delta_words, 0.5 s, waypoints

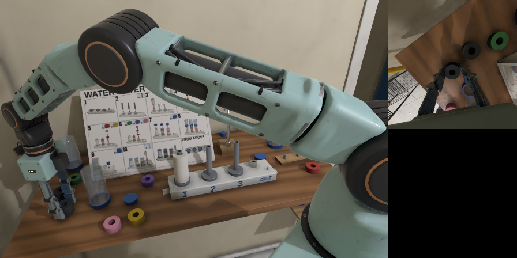R -386 478 492, 0 100 0, 8 0 100, 45. Base. Camera 1367, -2 47 88, 100 5 0

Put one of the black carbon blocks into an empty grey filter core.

R right 0 close 15 B500500500
